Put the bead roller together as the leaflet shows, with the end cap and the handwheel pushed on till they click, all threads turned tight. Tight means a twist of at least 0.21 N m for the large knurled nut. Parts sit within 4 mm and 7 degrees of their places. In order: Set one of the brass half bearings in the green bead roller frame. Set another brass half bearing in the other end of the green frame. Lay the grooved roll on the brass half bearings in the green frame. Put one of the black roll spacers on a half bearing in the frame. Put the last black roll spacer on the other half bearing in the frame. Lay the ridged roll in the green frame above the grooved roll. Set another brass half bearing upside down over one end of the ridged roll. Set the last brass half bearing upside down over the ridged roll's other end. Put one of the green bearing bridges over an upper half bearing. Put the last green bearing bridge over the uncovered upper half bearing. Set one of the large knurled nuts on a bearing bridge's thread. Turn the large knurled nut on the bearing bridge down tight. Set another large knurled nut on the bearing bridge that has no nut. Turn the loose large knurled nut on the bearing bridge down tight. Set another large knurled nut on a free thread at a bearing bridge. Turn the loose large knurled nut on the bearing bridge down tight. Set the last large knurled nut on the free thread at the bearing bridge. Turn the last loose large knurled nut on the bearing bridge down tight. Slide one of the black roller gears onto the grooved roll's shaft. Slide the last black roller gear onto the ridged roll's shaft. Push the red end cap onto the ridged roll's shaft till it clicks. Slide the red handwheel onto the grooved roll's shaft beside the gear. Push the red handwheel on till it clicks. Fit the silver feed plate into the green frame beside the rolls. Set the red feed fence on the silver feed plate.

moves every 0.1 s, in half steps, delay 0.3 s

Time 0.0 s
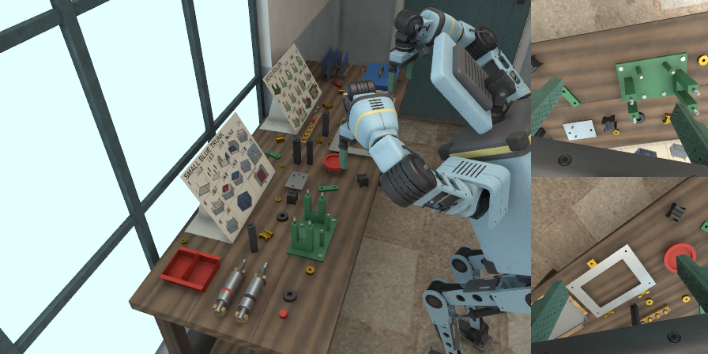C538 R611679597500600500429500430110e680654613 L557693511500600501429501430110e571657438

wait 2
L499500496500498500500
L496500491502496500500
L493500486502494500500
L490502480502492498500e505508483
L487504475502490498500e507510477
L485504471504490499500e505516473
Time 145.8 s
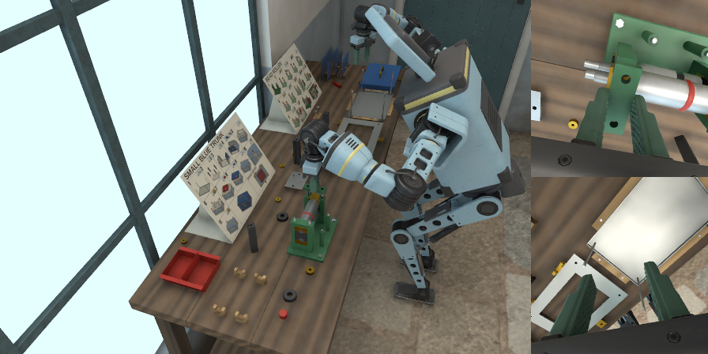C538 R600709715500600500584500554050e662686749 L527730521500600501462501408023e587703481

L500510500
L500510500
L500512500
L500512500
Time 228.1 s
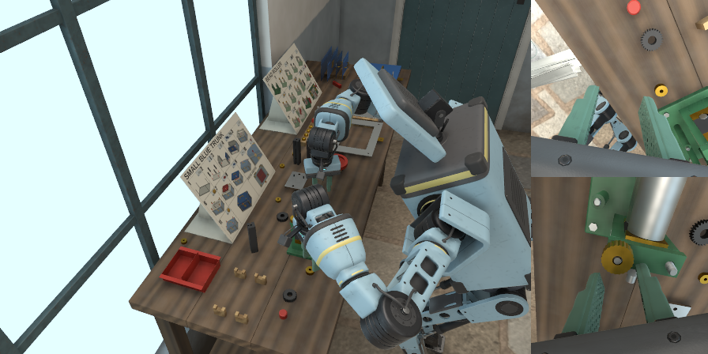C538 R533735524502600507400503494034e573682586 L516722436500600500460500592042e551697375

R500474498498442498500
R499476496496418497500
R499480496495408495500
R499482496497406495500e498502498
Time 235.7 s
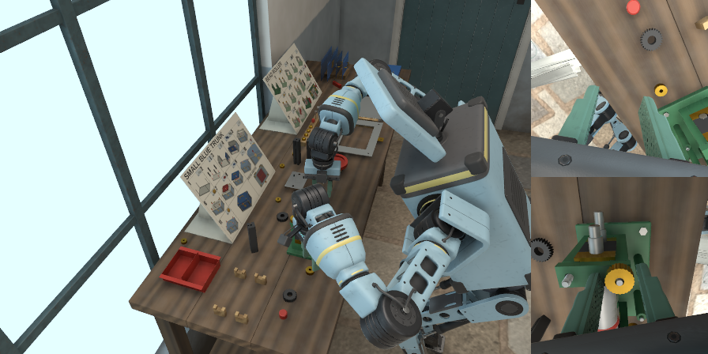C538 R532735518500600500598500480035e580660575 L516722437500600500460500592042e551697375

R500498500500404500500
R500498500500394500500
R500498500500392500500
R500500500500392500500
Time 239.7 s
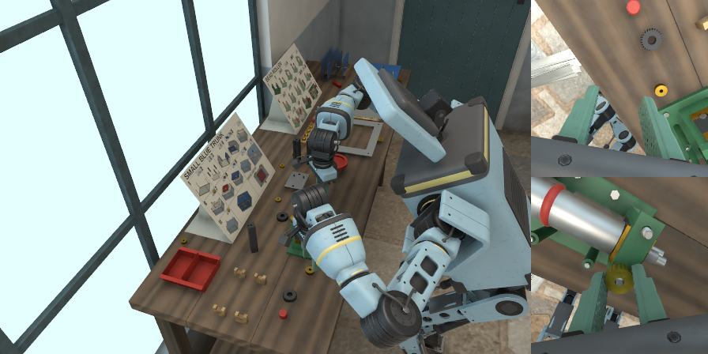C538 R532735518500600500473500596026e574676583 L516722436500600500460500592042e551697375

R500500500500504500516
hold
hold
hold
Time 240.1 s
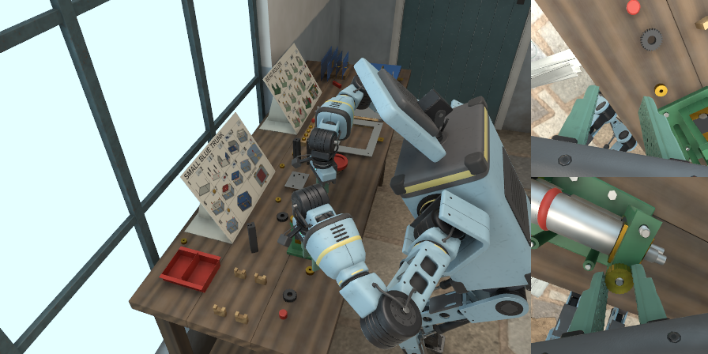C538 R533735518500600500474500597028e574676583 L516722436500600500460500592042e551697375

R502486502 L502512513500490500506
R503460507 L501532535500472500500
R515450529 L503548556500448500500
R536458562 L504560570500424500500
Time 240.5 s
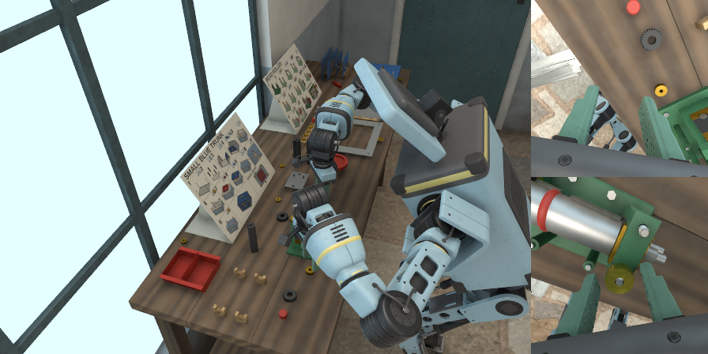C538 R533735518500600500476500597042e574676583 L516722437500600500460500591042e551697375

R549472589 L504564574500410500500
R559484604e562488596 L504564572500406502500e458494538
R562492608e572494600 L505568568500406502500e459496541
R564496611e578504597 L504576564500408500500e459504543
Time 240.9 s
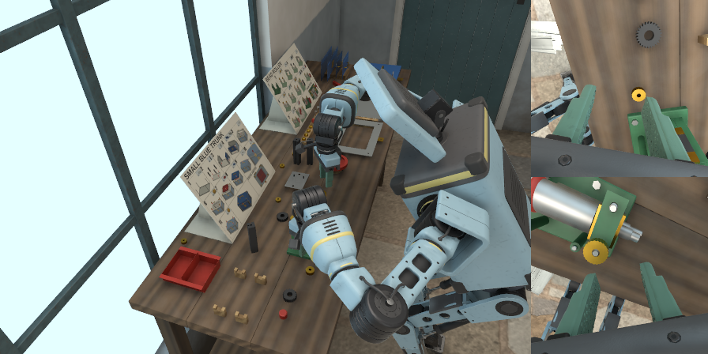C538 R539725530500600500476500597042e581671595 L516735451500600500419500558048e543697381

R565498613 L504580554500422500500e464514540
R565498615 L502568531500452500500e479516522
R565494613 L502546511502480500500
R567494613 L502522502502494500500
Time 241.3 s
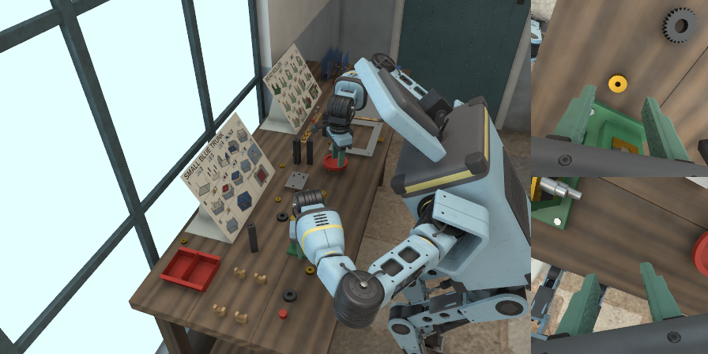C538 R551724551500600500476500597042e594671611 L517749464500600499400500503048e536697388

R565496613
R565498615e614536553
R565496615e616536542
R565496615e614542531 L500500498
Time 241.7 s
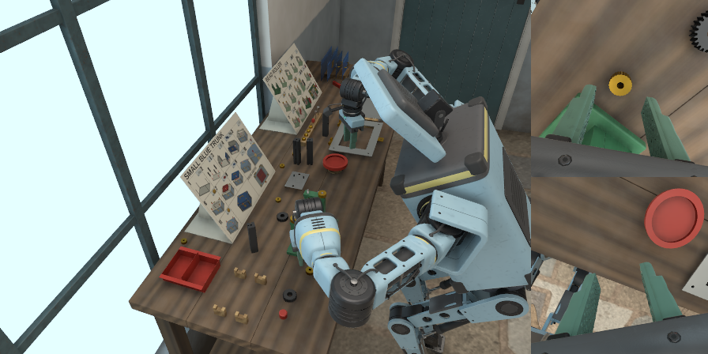C538 R566723575500600500476500597042e616676629 L517757467500600500401500487048e533700391

R563496613e606546521
R562496610
R555496601
R542498576
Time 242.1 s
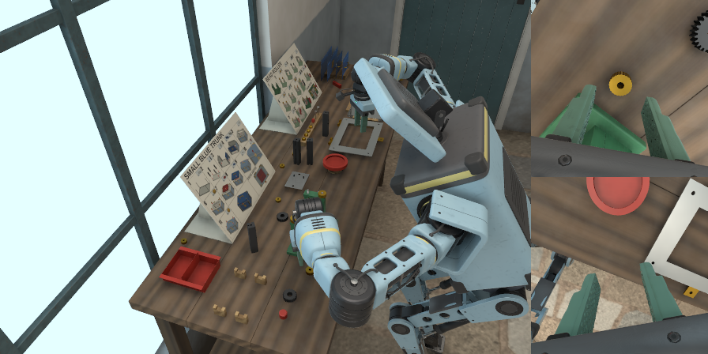C538 R581722603500600500476500597042e646687640 L517757466500600500401500488048e534700391

R525498548
R509498524
hold
R500500500
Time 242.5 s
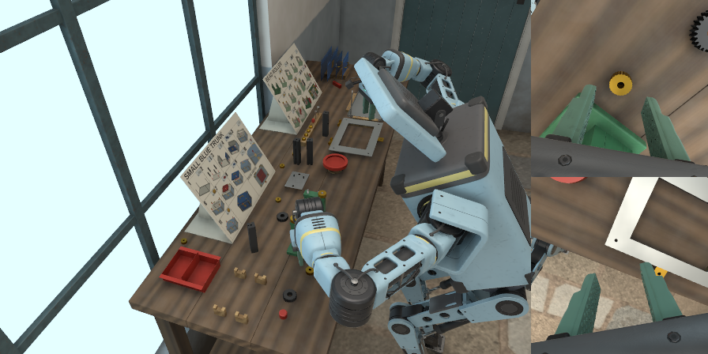C538 R591722618500600499476501597042e658694640 L517757467500600500401500488048e534700391

hold
L500506500
L498522500
L498536500
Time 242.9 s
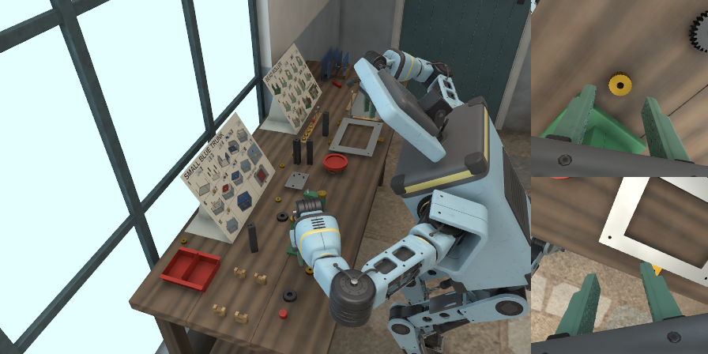C538 R591722620501600500476500597042e660695640 L517757466500600500401500488048e534700391

L500538500
L500534500
L500530500
L500522500
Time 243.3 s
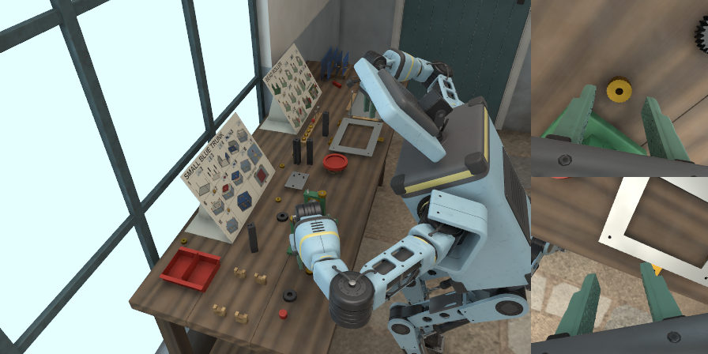C538 R591722620501600500476500597042e660695640 L517763466500600500401500488048e533702391

L500512498
hold
L500500500
L500498502500500500468
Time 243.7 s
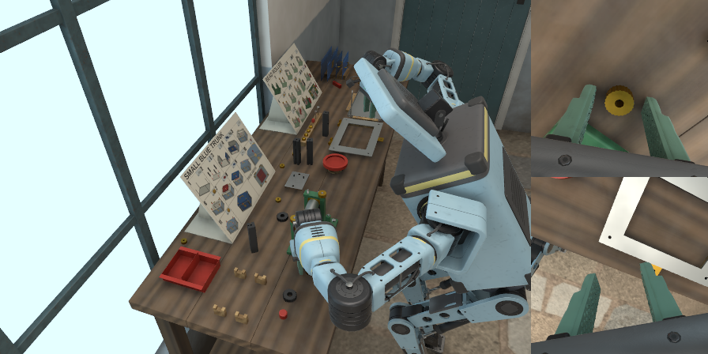C538 R591722620501600500476500597042e660695640 L517768466500600500401500488048e533704391

hold
L500500500
hold
hold
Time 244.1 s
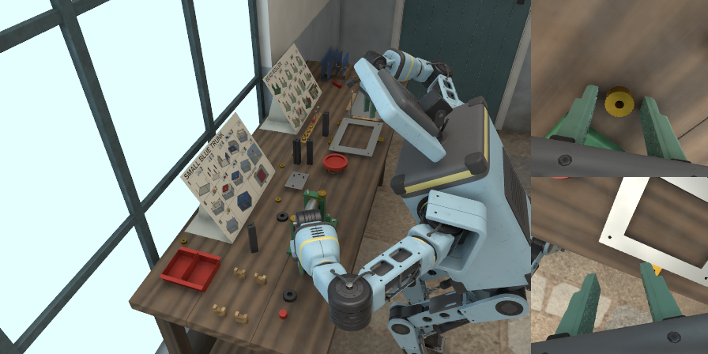C538 R591722620501600500476500597042e660695640 L517768466500600500401500488030e533704391

hold
L500470500
L500436500
Re498500500 L498404500e504462499
L500388502498498500500e502456502
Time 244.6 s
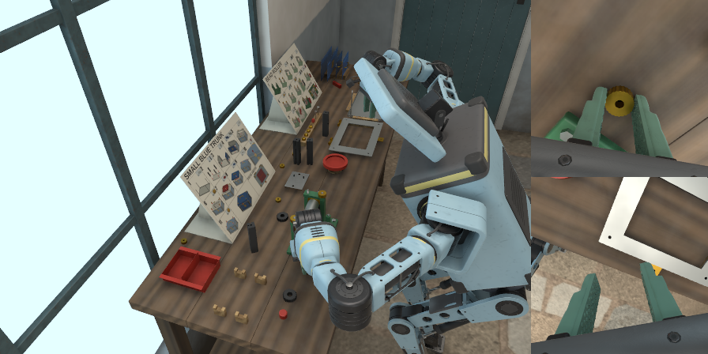C538 R591722620501600500476500597042e660695640 L517768466500600500401500488027e533704391

L501388506498488500500e498456512
L500402512500472500500e495462517
L499428514500444500500e495468515
L501452516500418500500e495470517
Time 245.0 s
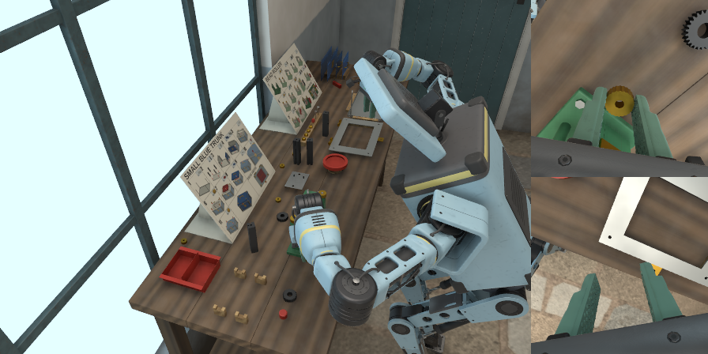C538 R591721620500600500476500597042e660695640 L517746467500600500401500486027e534695392

L501468516500404500500e495476515
L500474518500402500500e494476519
L500478520500402500500
L502480521500402502500
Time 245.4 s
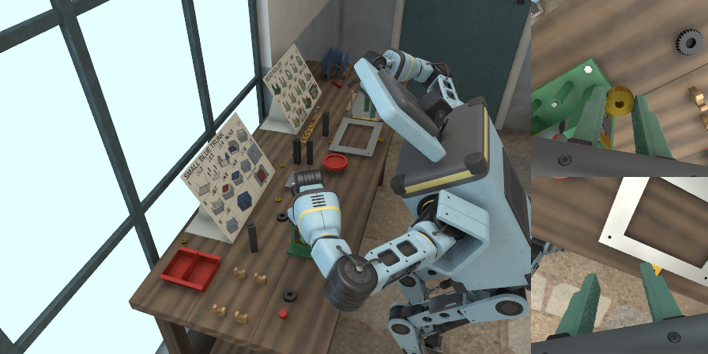C538 R591722620501600500476500597042e660695640 L517732470500600500418500443027e532689395

L502482521500400502500
L502484521502400500500e498474518
L502484523502402500500
L502484523500402500500
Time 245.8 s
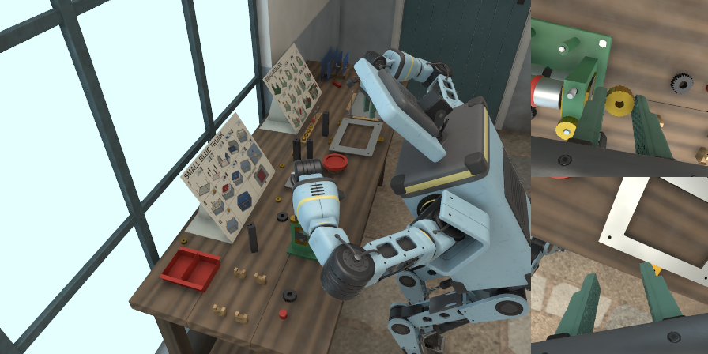C538 R591722620501600500476500597042e660695640 L518727474499600500478500402027e531684399

L503488527500402500500
L502490529502402500500e497474524
L502496531502400500500e499472524
L502506529502406500500e497478526
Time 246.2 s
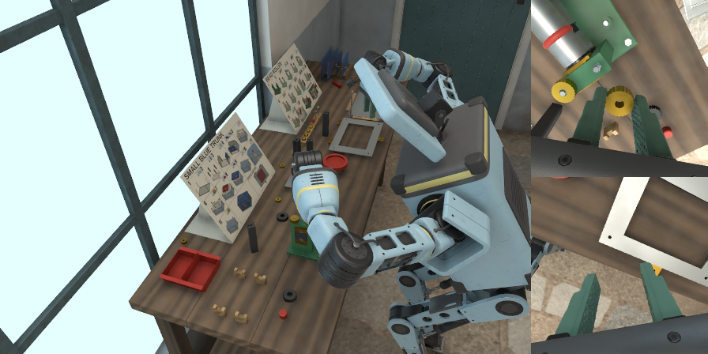C538 R591722620501600500476500597042e660695640 L518724478499600500541501409027e531680402

L502522521500428500500
L500530508500454502500
L500524500500478500500
L500510500
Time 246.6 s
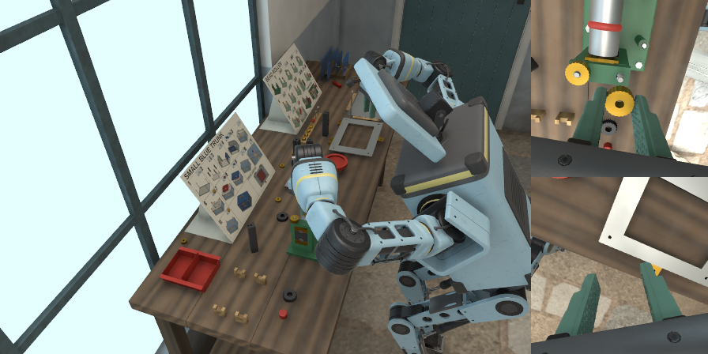C538 R591722620501600500476500597042e660695640 L519724485499600501591501459027e530675408

hold
hold
hold
hold
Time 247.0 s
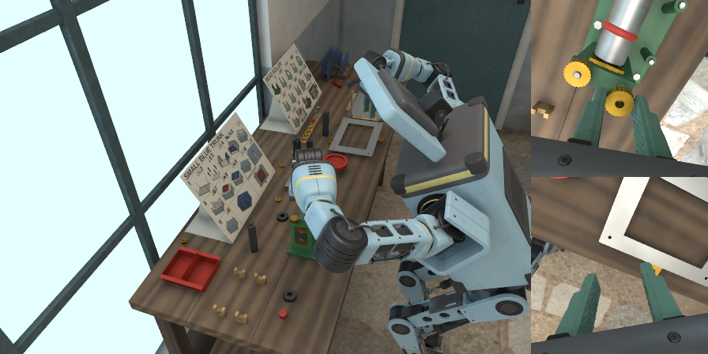C538 R591722620501600500476500597042e660695640 L519728486499600501598501479027e529676409

hold
L500500500
L502504500
L502506500
L502506498
L502506498
L502508500
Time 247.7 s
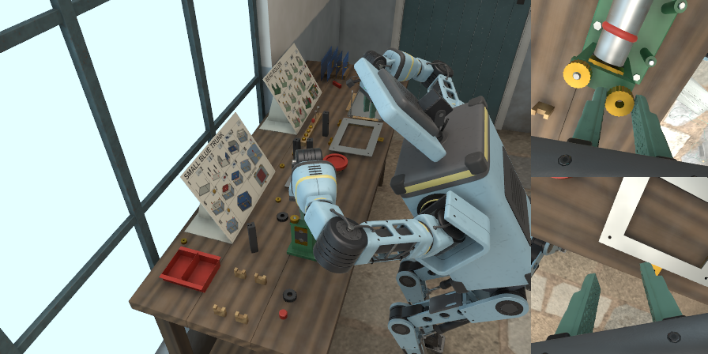C538 R591722620501600500476500597042e660695640 L519729486499600501598501479027e529676409

L502510502
L500512500
L500512500
L500510500
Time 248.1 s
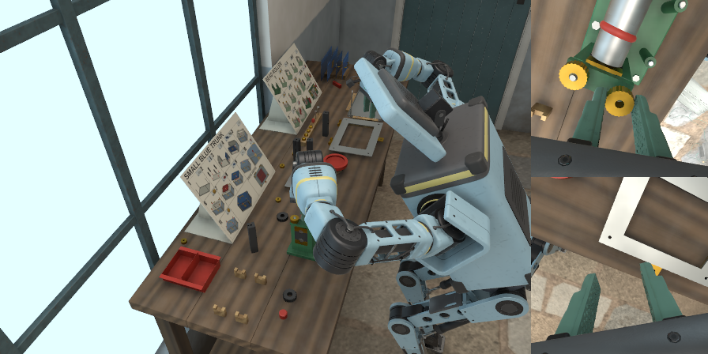C538 R591722620501600500476500597042e660695640 L519730486499600501598501479027e529677409

L500508500
hold
hold
L500504500500548500500
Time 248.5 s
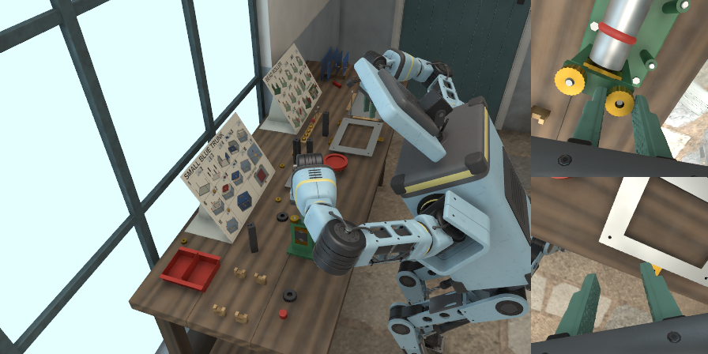C538 R591722620501600500476500597042e660695640 L519733486499600501598501479027e528678409

L500504500500598500500e496512497
L500504500500620500500
L500504500500622500500
L500504500500622500500e494518501
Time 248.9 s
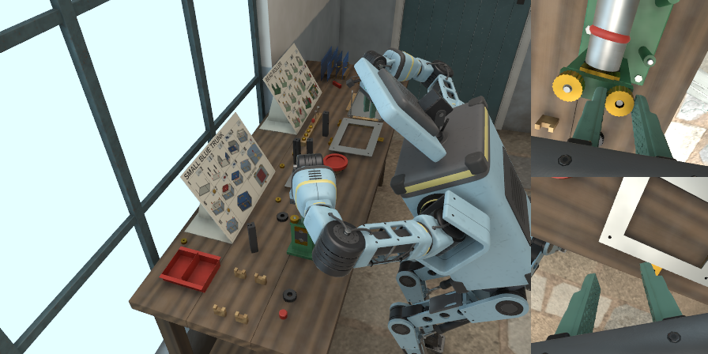C538 R591722620501600500476500597042e660695640 L519733486499600501585501447027e528679408

L500504500500622500500
L500504500500622500500e496512501
L500504500500622502500
L500504500500622502500
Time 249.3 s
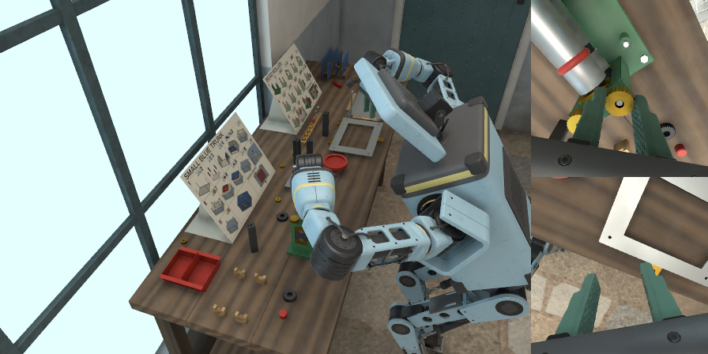C538 R591722620501600500476500597042e660695640 L519733486499600501522501402027e527682408

L500504500500622500500e496514501
L500504500500620500500
L500504500500622502500
L500504500500622502500e495514503
